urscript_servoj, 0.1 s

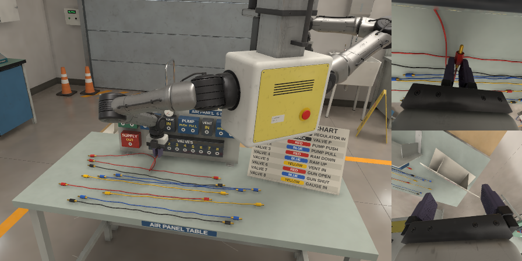R joints 8 114 8 127 119 -88 37, 326 -402 525, 0 0 -100, 0 -100 0, 94. L joints 69 47 -106 97 69 -58 16, 481 262 87, 4 -4 -100, -67 -75 0, 13. Torso joints 524. Base. Camera -764 652 828, 82 -39 -43, -42 -91 3
servoj([0.1420, 1.9929, 0.1437, 2.2160, 2.0785, -1.5424, 0.6393]) # right
rq_move(0) # right
servoj([1.1996, 0.8216, -1.8439, 1.6886, 1.1994, -1.0185, 0.2727]) # left
rq_move(220) # left
set_torso([0.524])
set_base([0.000, 0.000, 0.0000])

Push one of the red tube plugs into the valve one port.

servoj([0.1422, 1.9928, 0.1435, 2.2168, 2.0788, -1.5422, 0.6400]) # right
servoj([1.1895, 0.7837, -1.8174, 1.6152, 1.2210, -1.0264, 0.3346]) # left
rq_move(255) # left
set_base([0.000, 0.000, 0.0001])
